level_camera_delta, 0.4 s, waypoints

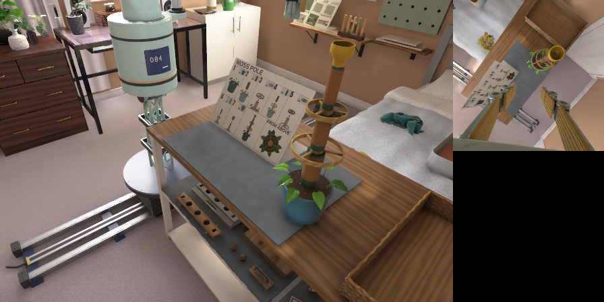R 162 124 732, 0 100 0, -36 0 -93, 72. Camera 698, 1 60 80, 100 -2 0

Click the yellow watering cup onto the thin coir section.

done
